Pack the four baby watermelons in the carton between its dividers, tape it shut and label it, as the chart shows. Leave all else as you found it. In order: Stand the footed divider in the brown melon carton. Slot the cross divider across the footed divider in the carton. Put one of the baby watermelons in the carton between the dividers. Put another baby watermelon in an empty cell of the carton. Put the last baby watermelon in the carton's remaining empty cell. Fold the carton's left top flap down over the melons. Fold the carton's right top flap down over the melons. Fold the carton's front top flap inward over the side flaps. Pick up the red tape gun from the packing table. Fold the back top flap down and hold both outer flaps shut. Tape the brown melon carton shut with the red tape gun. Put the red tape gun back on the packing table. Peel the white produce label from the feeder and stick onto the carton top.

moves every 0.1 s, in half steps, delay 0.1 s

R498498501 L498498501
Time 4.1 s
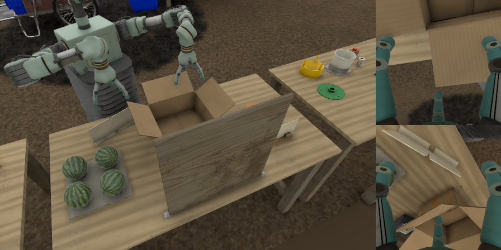C547 R406672460500600500572500569142t500418647i571541647m429541647e341621433 L495680504500600500428500431142t500582647i571459647m429459647e486629574

R498492501 L498492501
R498480501e503484501 L498480501e500484493
R497462502e503466501 L497462502e500466493
R497444502e503450501 L497444502e498450494
R497434502e503442501 L497434502e497442492
R498432501e504440502 L497432502e497440492
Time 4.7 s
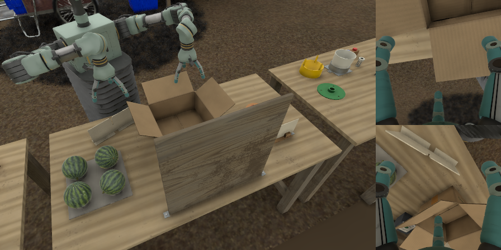C547 R405666460500600500572500569142t500418647i571541647m429541647e341614433 L495674504500600500428500431142t500582647i571459647m429459647e486622574

R498436501e503442501 L497436499e499442491
R498438501e503444501 L497438499e499444491
R498444501e503446501 L498442501e500446493
R498452501e503452498 L498450501e501452494
R498466501e505464497 L497464502e501464494
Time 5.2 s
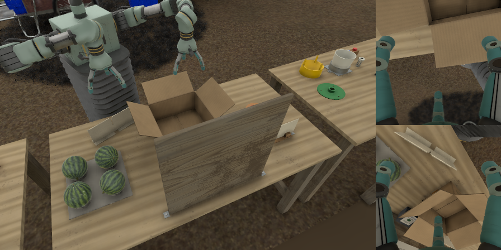C547 R406654460500600500572500569142t500418647i571541647m429541647e341604433 L495662504500600500428500431142t500582647i571459647m429459647e486612573

hold
hold
L498498501
hold
hold
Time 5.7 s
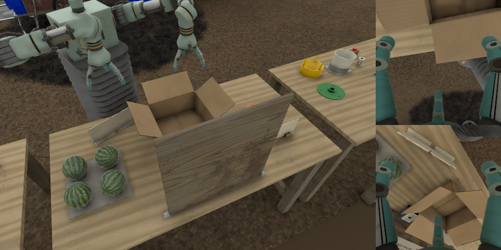C547 R406650460500600500572500569142t500418647i571541647m429541647e341600433 L495659504500600500428500431142t500582647i571459647m429459647e486608574

R497496502t500501500i499500500m501500500 L498494504
Rt500509500i492496500m508496500 L497492514497500499500
Rt500512500i490494500m510494500 L496488529496500501500
Rt500511500i491494500m509494500 L498484557492500503500
Rt500508499i491495499m509495499 L501480584491500504500
Rt500506500i491495500m509495500 L506482605
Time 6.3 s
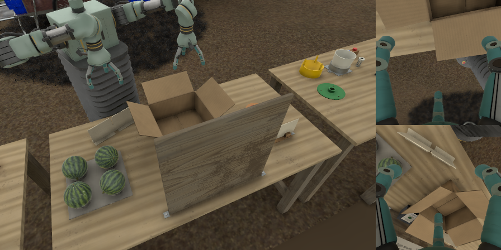C547 R406650460500600500572500569125t500430647i561535647m439535647e341600433 L495658507500600498428499431142t500582647i571459647m429459647e487608578

Rt500505500i491495500m509495500 L511488616497500502500
Rt500506500i490494500m510494500 L511494620501500502500
Rt500507500i490494500m510494500 L510498619504500499500
Rt500508500i490494500m510494500 L506498616506500498500
Rt500508500i490494500m510494500 L499498616508500497500
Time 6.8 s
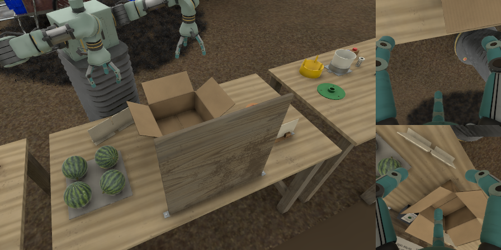C547 R406650461500600500572500569094t500440647i546527647m454527647e341600433 L498656532499600496428496431142t500582647i571459647m429459647e487610605

Rt500508500i490494500m510494500 L490492613
Rt500508500i490494500m510494500 L481486607506500498500
Rt500508500i489494500m511494500 L479482587
Rt500511500i489494500m511494500 L479484562
Rt500512500i495497500m505497500 L487488535502500499500
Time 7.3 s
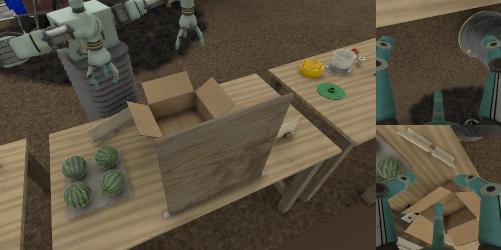C547 R406650461500600500572500569067t500451647i533519647m467519647e341600433 L497655552500600499428499431142t500582647i571459647m429459647e484611620

Rt500512500i495497500m505497500 L491492516
Rt500512500
Rt500507498i488493496m512493496
Rt500503500i499499500m501499500
Rt500507498i493496497m507496497
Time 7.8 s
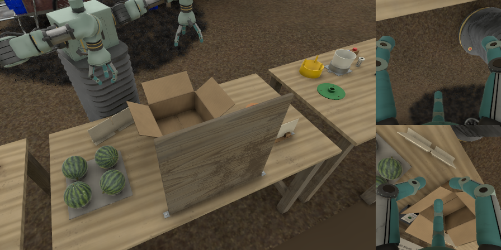C547 R406650460500600500572500569041t500469646i524514646m476514646e341600433 L495653556500600500428500431142t500582647i571459647m429459647e483612623

Rt500502501i505503502m495503502
Ri504502501m496502501
R494496502 L494494499
R493496500 L493494500
hold
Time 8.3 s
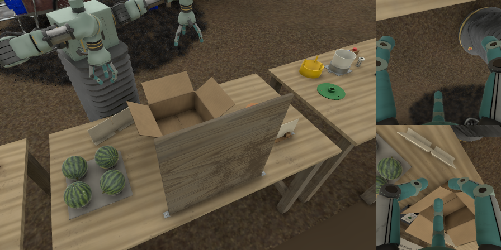C547 R406650461500600500572500569040t500471647i524514646m476514646e341600433 L495653556500600500428500431142t500582647i571459647m429459647e483612623

hold
hold
hold
B501501499
B504507496
B509516490
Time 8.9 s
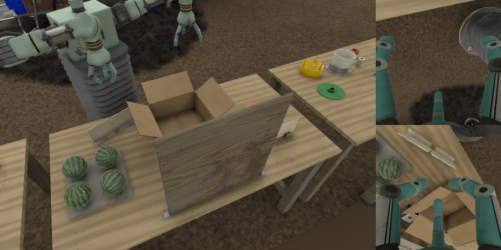C547 R405650460500600500572500569041t500471647i525514647m475514647e341600433 L495653556500600500428500431142t500582647i571459647m429459647e483612623

B514525483
B519533478
B524541474
B528547470
B531552466
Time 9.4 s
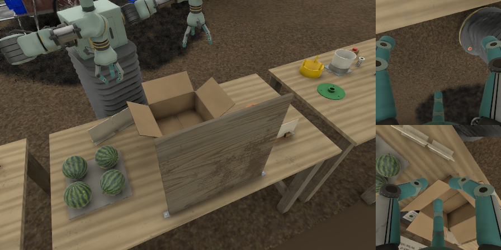C547 R416650461500600500577500563041t500471647i525514647m475514647e352600439 L513653549500600500423500437142t500582647i571459647m429459647e510612616

B534555463
L498496501 B535557461
B535558461
B535557462
B534555464
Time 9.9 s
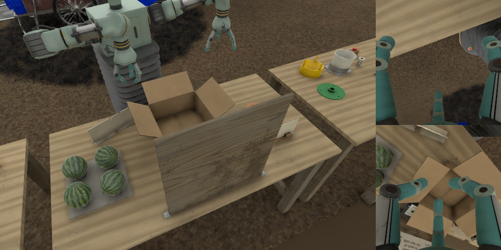C547 R435650460500600500585500553041t500471647i525514647m475514647e366600446 L542653535500600500415500447142t500582647i571459647m429459647e544612603

B531551466
B527546469
B523540474
R492496503 B519533479
B514524484
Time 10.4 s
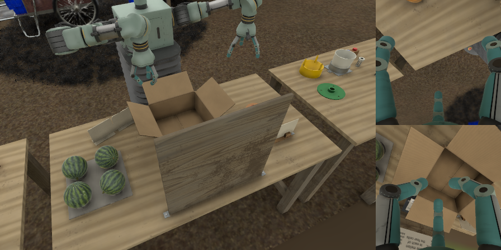C547 R453650456500600500591500542041t500471647i525514647m475514647e382600451 L568653518500600500409500458142t500582647i571459647m429459647e578611586

B509515490
hold
hold
hold
hold
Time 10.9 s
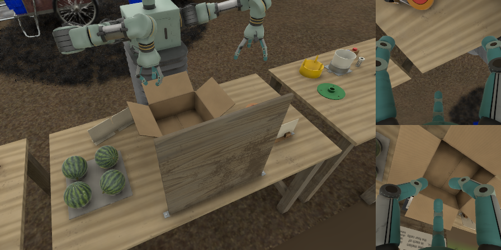C547 R456650455500600500592500539041t500471647i525514647m475514647e386600452 L574653513500600500408500461142t500582647i571459647m429459647e586611580

hold
hold
hold
hold
hold
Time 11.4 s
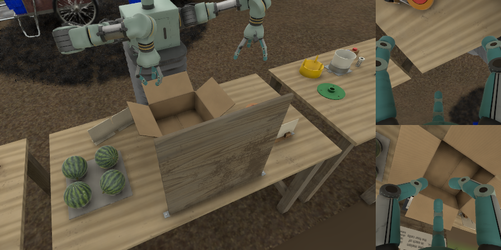C547 R457650455500600500592500539041t500471647i525514647m475514647e387600452 L575653513500600500408500461142t500582647i571459647m429459647e586612581

hold
hold
hold
hold
R485498503500490500500
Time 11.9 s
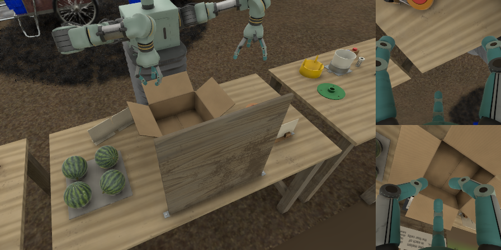C547 R457650455500600500592500539041t500471647i525514647m475514647e387600452 L574653513500600500408500461142t500582647i571459647m429459647e586612581

R467498505499478498500
R435498508499458498500
R410500510501438497500
R391506511501422497500
R382516512501414497500
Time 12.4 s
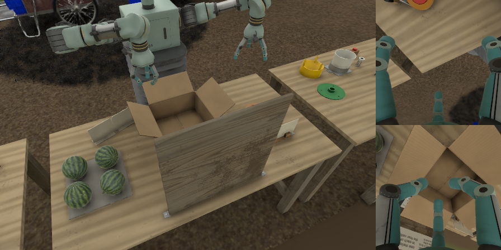C547 R449650456501600500583500556041t500471647i525514647m475514647e379600453 L574653513500600500408500461142t500582647i571459647m429459647e586612581

R381528510501410497500
R383540509502408496500
R388556506502406496500
R394570504504406495500
R403586503503408493500
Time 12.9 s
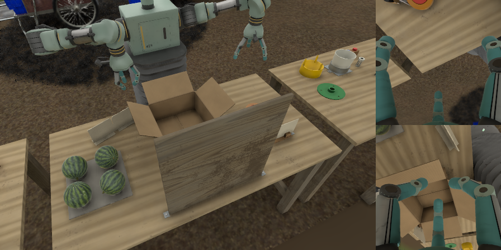C547 R424658458503600502529497596041t500471647i525514647m475514647e350608462 L574653513500600500408500461142t500582647i571459647m429459647e586612580

R412598506503408493500
R424610508503408491500
R436618512502408489500
R446624513503410486500
R455622516503416486500
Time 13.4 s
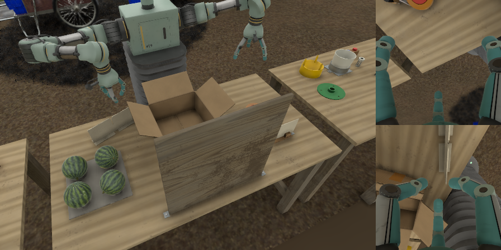C547 R409676458506600507472495596041t500471647i525514647m475514647e337619469 L574653513500600500408500461142t500582647i571459647m429459647e586612580

R466600514505432489500e473538521
R475572512504450492500e485520513
R486540507502470496500e493510504
R493518504
hold
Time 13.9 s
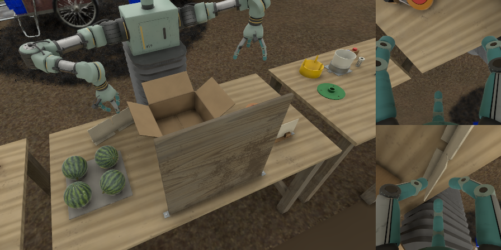C547 R403695461509599513433496574041t500471647i525514647m475514647e331627474 L574653513500600500408500461142t500582647i571459647m429459647e586612580

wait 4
R501498502
hold
hold
R501498502
hold
hold
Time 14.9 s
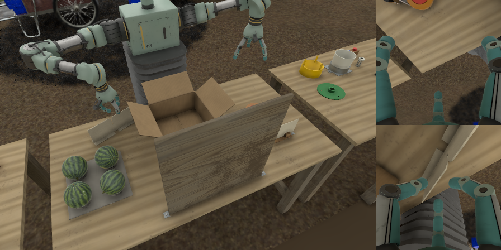C547 R403696461508599513431496573041t500471647i525514647m475514647e331628474 L574653513500600500408500461142t500582647i571459647m429459647e586612580

R499504503
R499512503
R499528506
R500542507
R500550507
R500552507t500505500i496498500m504498500
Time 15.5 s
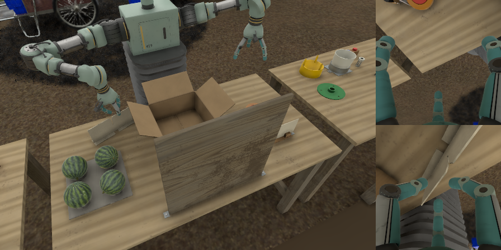C547 R403700461508599513431496573041t500471647i525514647m475514647e332629473 L574653513500600500408500461142t500582647i571459647m429459647e586612580

R500544507
R499532506t500505500i496498500m504498500
R501518504t500505500i496498500m504498500
R499506503499500498500t500505500i496498500m504498500
Rt500505500i496498500m504498500
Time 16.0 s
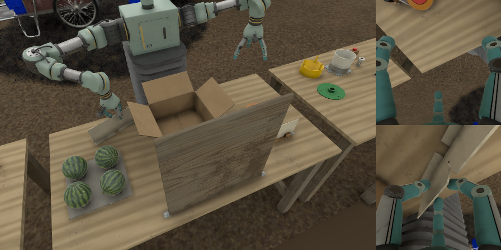C547 R403709462508599513432496573031t500477647i521512647m479512647e333632472 L574653513500600500408500461142t500582647i571459647m429459647e586612580

Rt500505500i496497500m504497500
Rt500505500i496497500m504497500
Rt500505500i496497500m504497500
Rt500505500i495498500m505498500
Rt500505500i495498500m505498500
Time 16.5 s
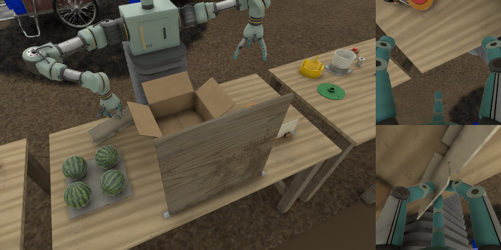C547 R403709462509599513431497573017t500485647i515508647m485508647e332632472 L574653513500600500408500461142t500582647i571459647m429459647e586612580

Rt500505500i495498500m505498500
Rt500505500i495497500m505497500
Rt500501500i495497500m505497500
Rt500500499i500499499m505496499
Rm506496499
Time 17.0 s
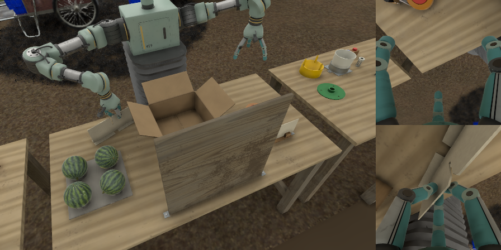C547 R403709462509599513431497573006t500490648i509506648m491506648e332632472 L574653513500600500408500461142t500582647i571459647m429459647e586612580

Rt500510496i492495495m507495495
Rt500516492i484490490m514491489
Rt500520490i479487486m519488485
R498492501t500518490
R499480503m518487486
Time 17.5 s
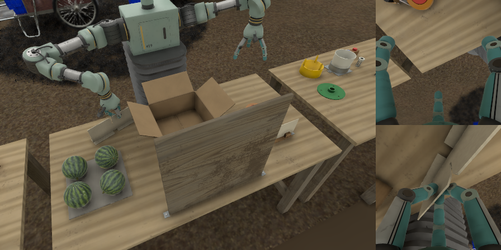C547 R403709462509599513431496573000t500491647i506505645m494505646e332632472 L574653513500600500408500461142t500582647i571459647m429459647e586612580

R499454506500502500500i483488488
R501424509i482488487m518488486
R509394513501504502500
R518376517501506502500e514450493
R527364518502508503500
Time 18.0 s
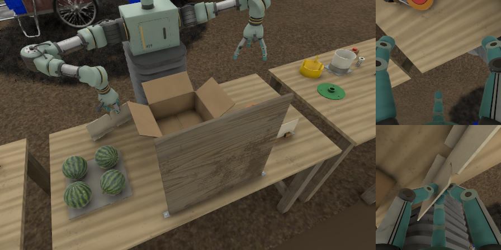C547 R404699463509599513432496574000t500492647i506505645m495505646e331629474 L574653513500600500408500461142t500582647i571459647m429459647e586612580

R535360520502508503500
R538358520502508503500
R541358521501508504500
R545366520501508504500
R553380517501508504500
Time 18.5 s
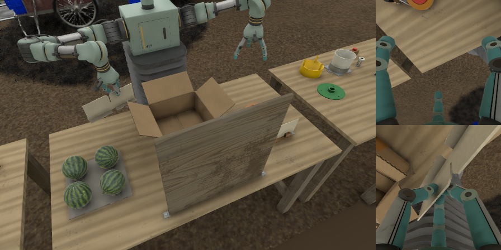C547 R410672466508599513437495577000t500492647i506505645m495505646e337617470 L574653513500600500408500461142t500582647i571459647m429459647e586612580

R567402513499508506500e577426465
R582426507497508507500
R599452500496508508500
R615478495494508509500
R629500490491508511500
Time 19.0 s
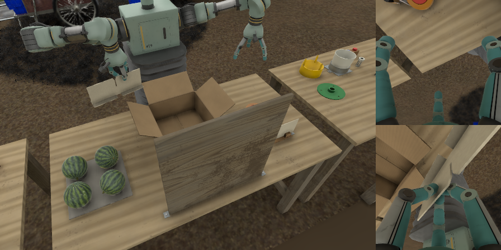C547 R424653468504599512441493581000t500492647i506505645m495505646e352603463 L574653513500600500408500461142t500582647i571459647m429459647e586612580

R637514489491508511500
R642520489489508512500
R644524487491508511500
R642528486492508510500
R640532485493510504500
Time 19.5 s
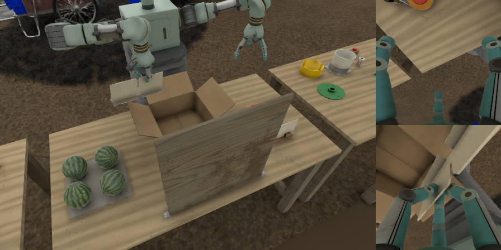C547 R452655465496600506447493584000t500492647i506505645m495505646e384597454 L574653513500600500408500461142t500582647i571459647m429459647e586612580

R636538483496510498500
R630544482498512489500
R624552479501514480500
R616558479503516472500
R599554482504516471500
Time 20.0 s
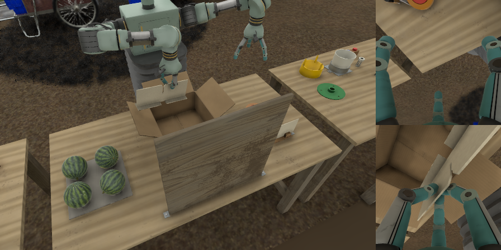C547 R482664461499600504454496589000t500492647i506505645m495505646e413604451 L574653513500600500408500461142t500582647i571459647m429459647e586612580

R575544486504512473500
R547528490504508481500
R523514494
hold
hold
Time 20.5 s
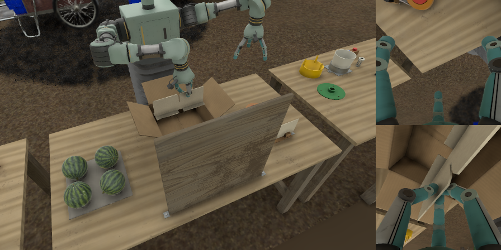C547 R495672458513599507460499591000t500492647i506505645m495505646e417612449 L574653513500600500408500461142t500582647i571459647m429459647e586612580

hold
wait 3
R494498502
hold
hold
hold
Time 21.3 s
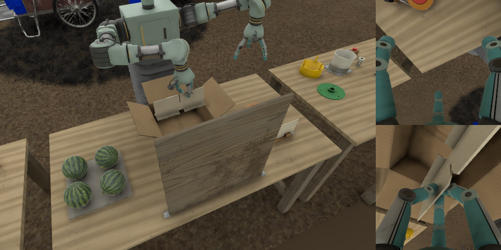C547 R495672458514599507460500592000t500492647i506505645m495505646e416613449 L574653513500600500408500461142t500582647i571459647m429459647e586612580

hold
R497502502496500498500
R498510504493500497500
R499528506492500498500
R501546504492500498500
R501562504492500498500
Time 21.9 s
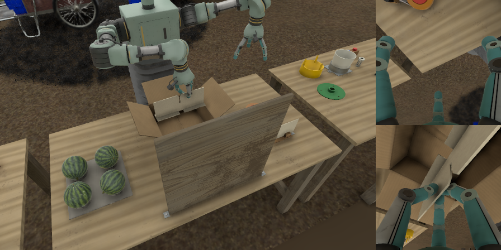C547 R495675458515599503460503592000t500492647i506505645m495505646e416615449 L574653513500600500408500461142t500582647i571459647m429459647e586612580

R498570501
R497576502
R497578502
R497580502
R497578502
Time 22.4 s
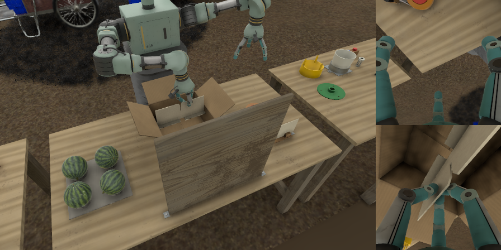C547 R496688458515599500460506591000t500492647i506505645m495505646e417622448 L574653513500600500408500461142t500582647i571459647m429459647e586612580

R497574502
R498566501
R496554501
R497542499
R497528502
